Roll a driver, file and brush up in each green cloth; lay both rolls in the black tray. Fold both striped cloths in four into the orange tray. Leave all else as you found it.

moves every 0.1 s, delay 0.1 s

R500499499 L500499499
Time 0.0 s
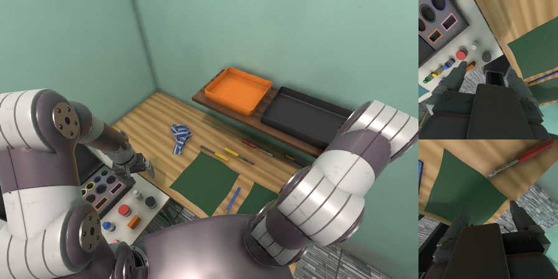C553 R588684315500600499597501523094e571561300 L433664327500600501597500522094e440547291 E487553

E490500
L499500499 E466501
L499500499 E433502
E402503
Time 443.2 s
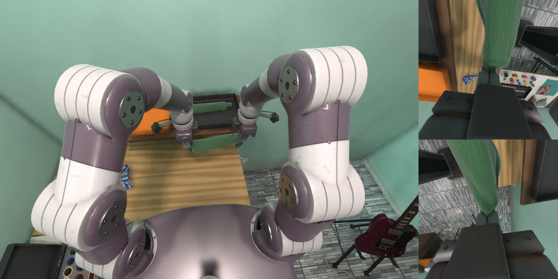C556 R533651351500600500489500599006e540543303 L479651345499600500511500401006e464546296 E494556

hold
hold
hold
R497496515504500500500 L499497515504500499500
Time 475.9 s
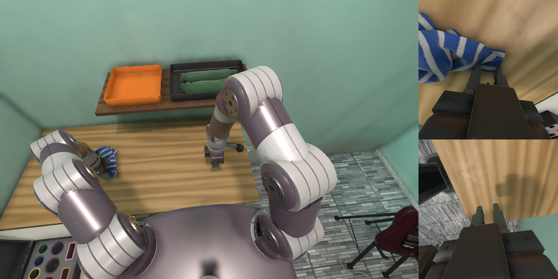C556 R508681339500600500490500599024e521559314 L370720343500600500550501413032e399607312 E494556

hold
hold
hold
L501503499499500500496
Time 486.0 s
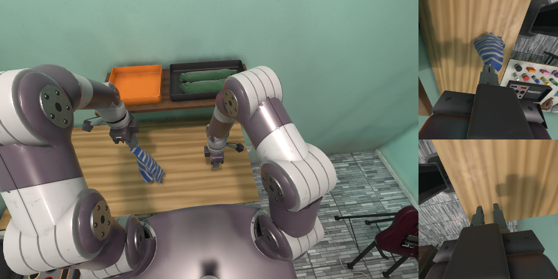C556 R508681340500600500490500599024e521559315 L433641339500600500511500401001e445540286 E494556

hold
hold
hold
hold
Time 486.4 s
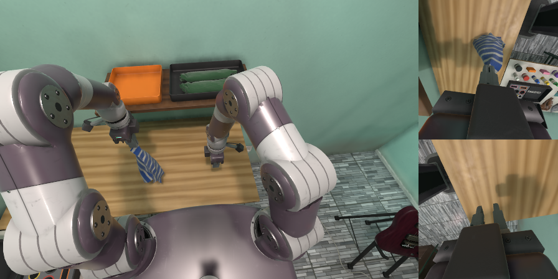C556 R508681340500600500490500599024e521559315 L433641339500600500511500401001e445540286 E494556

hold
hold
hold
hold
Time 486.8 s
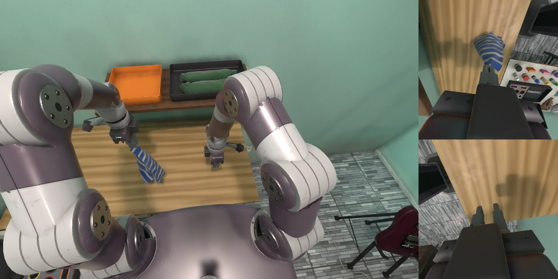C556 R508681340500600500490500599024e521559315 L433641339500600500511500401001e445540286 E494556

hold
R492504497499499507508
R484508494499499514516
R482509494499500516500
R482508495499500517508
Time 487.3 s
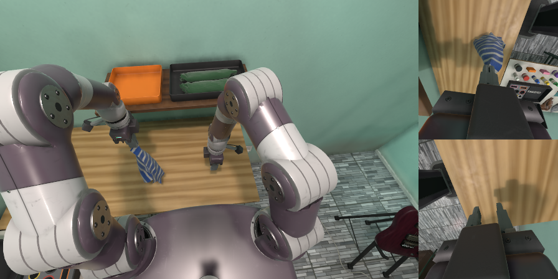C556 R503683338487599498489501599040e523563315 L433641339500600500511500401001e445540286 E494556

R482508494499500517500
R482508494499500517508
R481508494498500517500
R481507495498500517508
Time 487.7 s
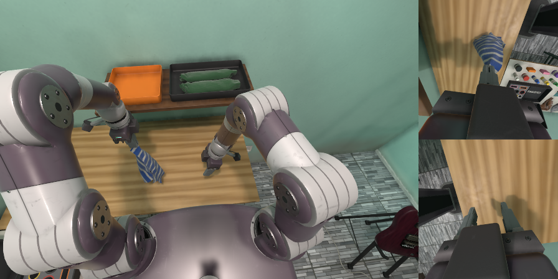C556 R495688336463593496489500599056e528572311 L433641339500600500511500401001e445540286 E494556

R482507495499500517500
R482507494499500517508
R482507493499500518500
R482506494499500518508e504525507
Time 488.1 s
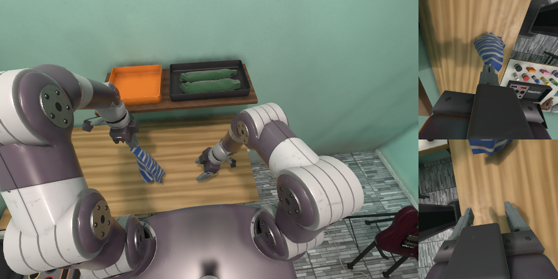C556 R486691334442581493489500599072e530582311 L433641339500600500511500401001e445540286 E494556

R483506494499500517500
R484506494499500515500
R491503496499500510500
hold
